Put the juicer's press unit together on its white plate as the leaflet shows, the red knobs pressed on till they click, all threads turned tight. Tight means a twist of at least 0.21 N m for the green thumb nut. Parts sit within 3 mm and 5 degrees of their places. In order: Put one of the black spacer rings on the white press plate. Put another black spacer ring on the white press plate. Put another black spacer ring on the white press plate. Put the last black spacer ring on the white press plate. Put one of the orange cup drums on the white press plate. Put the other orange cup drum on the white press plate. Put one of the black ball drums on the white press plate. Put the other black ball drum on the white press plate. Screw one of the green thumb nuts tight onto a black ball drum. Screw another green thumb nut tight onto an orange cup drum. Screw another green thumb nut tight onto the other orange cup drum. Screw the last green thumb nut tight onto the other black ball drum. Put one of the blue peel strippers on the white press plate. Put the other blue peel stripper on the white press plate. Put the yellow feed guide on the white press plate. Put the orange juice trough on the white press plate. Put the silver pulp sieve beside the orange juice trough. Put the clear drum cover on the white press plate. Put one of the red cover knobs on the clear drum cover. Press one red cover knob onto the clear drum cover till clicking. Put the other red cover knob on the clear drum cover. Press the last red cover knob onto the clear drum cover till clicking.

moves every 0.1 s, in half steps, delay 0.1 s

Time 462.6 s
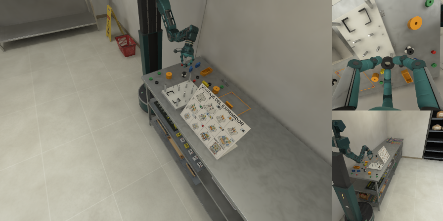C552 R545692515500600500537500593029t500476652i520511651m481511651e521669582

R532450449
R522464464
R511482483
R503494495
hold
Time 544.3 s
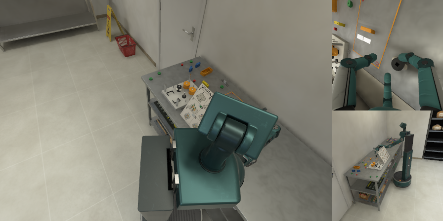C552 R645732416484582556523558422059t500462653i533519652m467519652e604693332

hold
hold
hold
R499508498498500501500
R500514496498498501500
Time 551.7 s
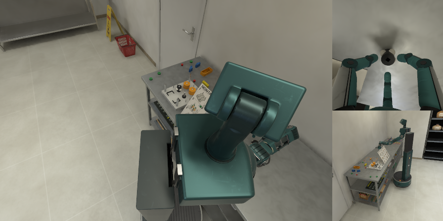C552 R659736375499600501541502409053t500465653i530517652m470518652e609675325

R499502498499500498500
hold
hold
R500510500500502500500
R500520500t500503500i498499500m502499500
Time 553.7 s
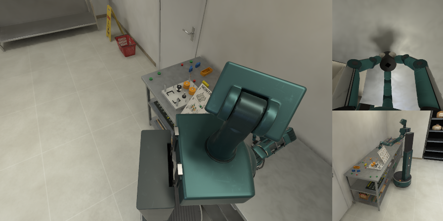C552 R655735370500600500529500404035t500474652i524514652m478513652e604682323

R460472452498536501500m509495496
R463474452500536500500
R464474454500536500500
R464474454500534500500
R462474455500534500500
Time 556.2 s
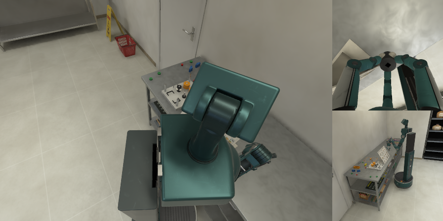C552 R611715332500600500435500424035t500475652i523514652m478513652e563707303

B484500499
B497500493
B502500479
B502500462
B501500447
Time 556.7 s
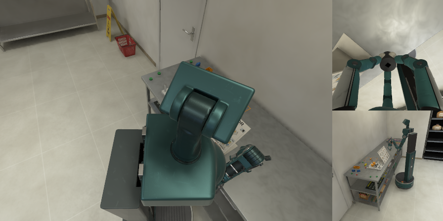C552 R608715328500600500432500426035t500475652i523514652m478513652e555707301

R489494495 B500500437
B499500430
B499500428
B500500431
B500500438
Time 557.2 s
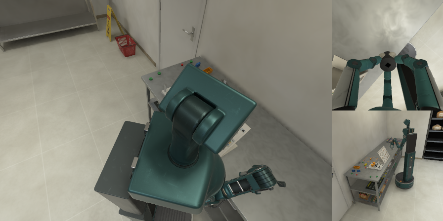C552 R613715303500600500417500444035t500475652i523514652m478513652e556707289

B500500448
B500500462
B500500479
R502500504 B499500492
B494500494
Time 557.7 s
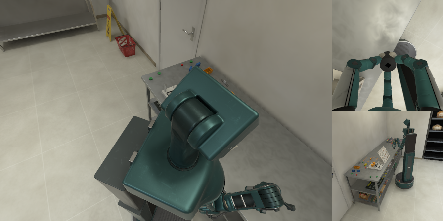C552 R613714287500600501410500457035t500475652i523514652m478513652e556707281

B487500487
B478500478
R493496500 B471501469
B463501461
R496498500 B457502455
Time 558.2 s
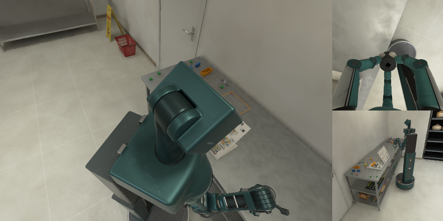C552 R604715283500600500407500464035t500475652i523514652m478513652e547707281

B451502449
B445503442
B440503438
R497498501 B436504434
B433504430
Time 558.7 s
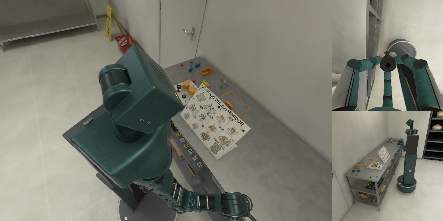C552 R576715276500600500401500483035t500475652i523514652m478513652e521707285

Ri489493495m509495497 B430505427
B428505425
B426506424
B426506424
B426506425
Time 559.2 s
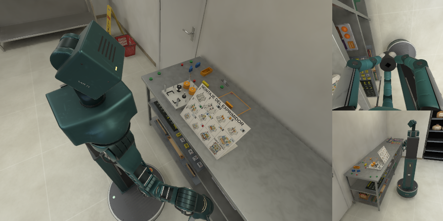C552 R537715276500600500401500511035t500475652i523513652m478513652e487707299

B428505427
B430505429
B433505431
B436505434
B440504440
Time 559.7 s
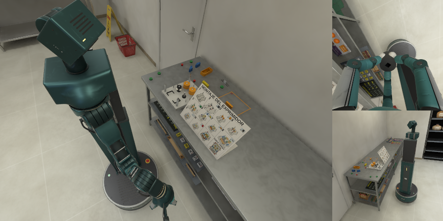C552 R500715287500600500407500537035t500475652i523513652m478513652e458707323

B446504446
B452503451
B458503457
B464502465
B471502473
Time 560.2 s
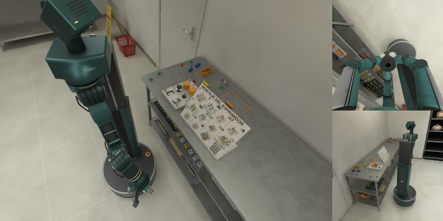C552 R476714300500600500416500555035t500475652i523513652m478513652e441707344

R502500499 B479501481
B487501489
R503502496 B494501496
B493501504
B484501513
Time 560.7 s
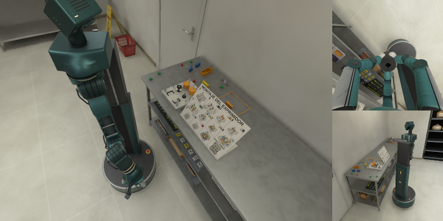C552 R470714306500600500419500559035t500475652i523513652m478513652e437707353

B470500527
R499494512 B458499543
R500494515498500501500 B448498555
R502496510 B441497562
B436496566
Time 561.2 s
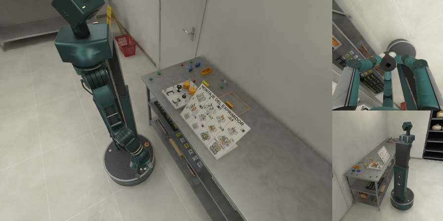C552 R477715331500600500413500550035t500475652i523513652m478513652e438707372

B434495567
B435495564
B440495559
B447496551
B456497541
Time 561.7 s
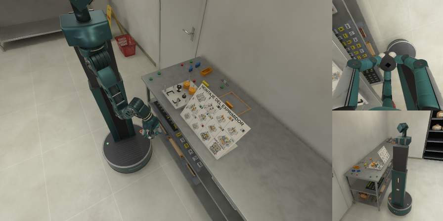C552 R485714378500600500404500529035t500475652i523513652m478513652e438707409

B467497530
B480498518
B492498507
R502502492 B499498507
B501498521
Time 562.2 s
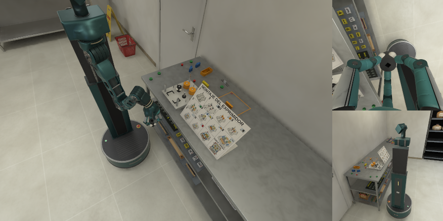C552 R485714396500600500402500521035t500475652i523513652m478513652e435707426

R502500498 B501498538
B500498552
B500498562
R500498504 B499498570
B500498574
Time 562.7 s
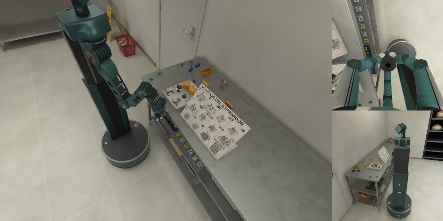C552 R495715411500600500400500505035t500475652i523513652m478513652e440707431

R500500500 B500498575
Rt500507498i490492495m510495496 B501498574
Ri490492495m510495496 B500498570
Ri490492495m510495496 B500498563
Ri490492495m510495496 B500498552
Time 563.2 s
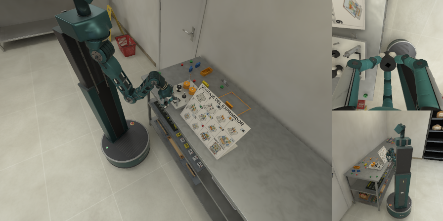C552 R506715438500600500402500478035t500474652i523513652m478513652e447707443

Ri490492495m510495496 B501498540
R499500497i490492495m510495496 B501498526
R500500496i490492495m510495496 B501498512
Ri490492495m510495496
Ri490492495
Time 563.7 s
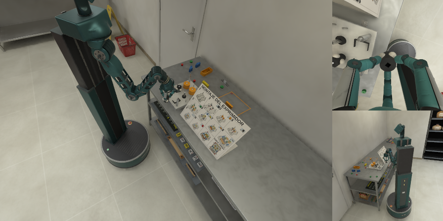C552 R508715449500600500405500468035t500474652i523513652m478513652e449707449

Ri490492495
Ri490492495
Ri490492495
Ri490492495
Ri490492495
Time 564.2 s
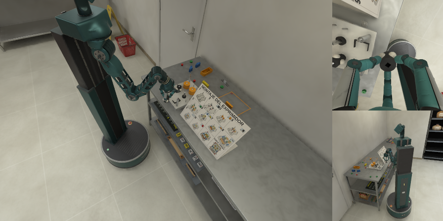C552 R508715449500600500405500468035t500474652i523513652m478513652e449707449

Ri490492495
Ri490492495
Ri490492495
R508496507500498500500i490492495 B500500500
R522488519500492500500i490492495
R542480532500486500500i490492495
R559472546498480499500i490492495
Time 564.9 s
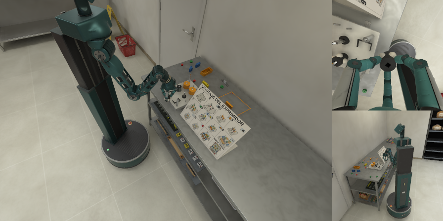C552 R511713451500600500407500464035t500474652i523513652m478513652e452707449

R570474556498478499500i490492495
R577484560499476497500i490492495
R577500560501478498500i490492495
R575514559501480498500i490492495
R571522557499480497500i490492495
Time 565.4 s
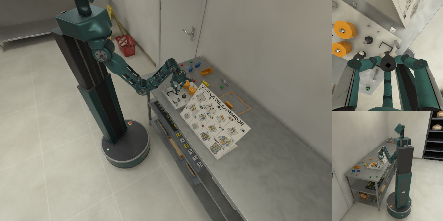C552 R530710466500600499415500447035t500474652i523513652m478513652e466698455

R569524554499482497500i490492496
R557524545501486498500i490492496
R540526531501490498500i490492495
R523522517i490492495
Ri490492495
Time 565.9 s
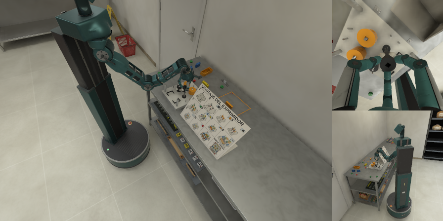C552 R544716478500600498423499436035t500474652i523513652m478513652e474692460

Ri490492495
Ri490492495
R500500500i490492495
Ri490492495
R500502500498498499500i490492495
R500506500i490492495
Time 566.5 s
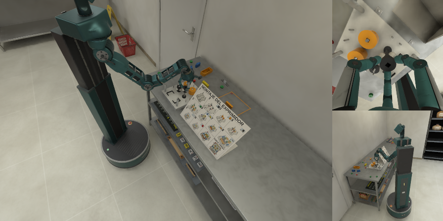C552 R545717478501600499423500436035t500474652i523513652m478513652e474692460

R499512502i490492495
R499518502i490492495
R500520500i490492495
R500522500i490492495
R498522499i490492495
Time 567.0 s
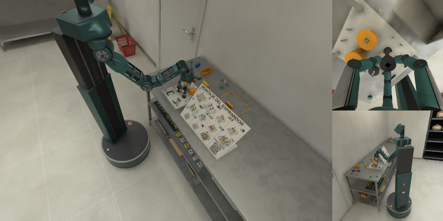C552 R545721478502600498424500435035t500474652i523513652m478513652e473693461

R498522499i490492495
R500524500i490492495
R500528500i490492495
R500532500i490492495
R500528500i490492495
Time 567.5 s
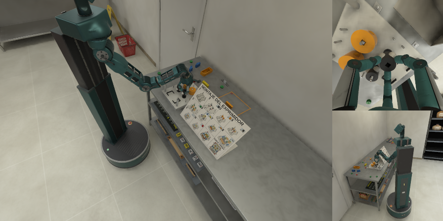C552 R545727478502600498424500435035t500474652i523513652m478513652e470695460

R500520500i490492495
R500512500i490492495
Ri490492495
Ri490492495
Ri490492495
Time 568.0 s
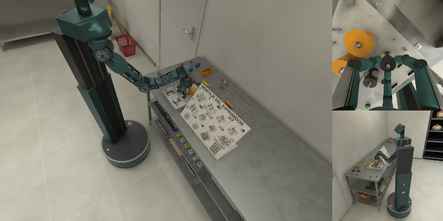C552 R545732478502600498424500435035t500474652i523513652m478513652e469696460

Ri490492495
Ri490492495
Ri490492495
Ri490492495
R499500502i490492495
Ri490492495
Ri490492495
Ri490492495
Rt500506498i492493496m507495497
Rt500502499i497497499m503498499
Rt500499500i501500500m499500500
Rt500499500m499501500
Rt500498500i501501500m498501500
Rt500498500i502501500m498501500
Rt500494500i504503500m495503500
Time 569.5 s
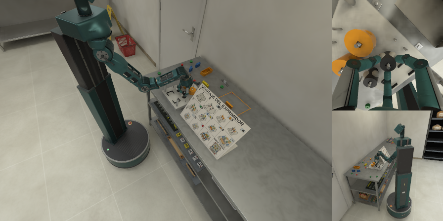C552 R545732478502600498424500435039t500472652i525515652m477514652e469696460

Ri505503500m495503500
R500498500t500498500i501500500m498501500
R500476500
R501454498498496499500
R509458500482474488500
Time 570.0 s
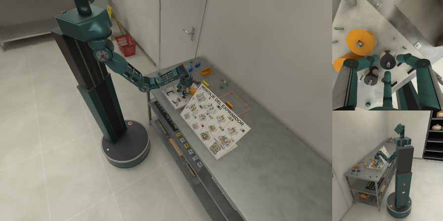C552 R545729478502600498424500435047t500468652i528516652m473516652e469696460

R519480503463446475500
R526492512452428467500
R529490518449422463500
R532484529449420463500
R533478539450420461500
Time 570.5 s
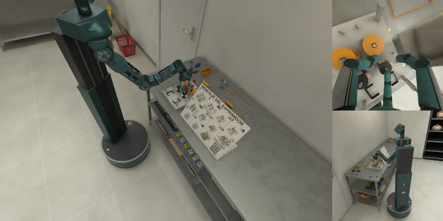C552 R551723480534590473467485407049t500469652i527516652m469518653e468696465

R535474549450418459500
R537468561451418457500m518490497
R523474574450418461500m507496499
R510468583450418462500m502499500
R493466592450418462500
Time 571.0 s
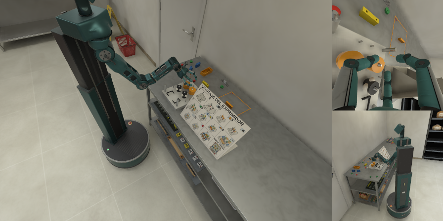C552 R560715496580557483522444420046t500469652i527516652m474515652e462700470

R482468600450418462500
R473474604452418462500m499500500
R463480605452418462500
R450486605452420462500
R438492601454422463500
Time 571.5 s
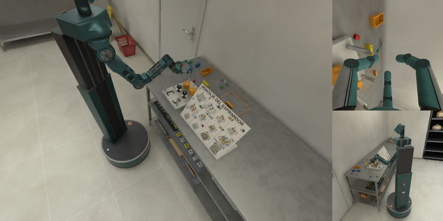C552 R553708524591529530536409478046t500469652i527516652m473516652e455702474

R428500595456422464500
R420506588456424464500
R413514580456424464500
R407518570456424464500
R401526560456424464500
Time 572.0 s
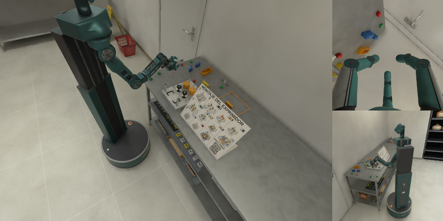C552 R532709549561525575500405532046t500469652i527516652m473516652e449705476

R397532551456422464500
R395538538454420463500
R394542527453420461500
R396548511453420461500
R400550500453418461500
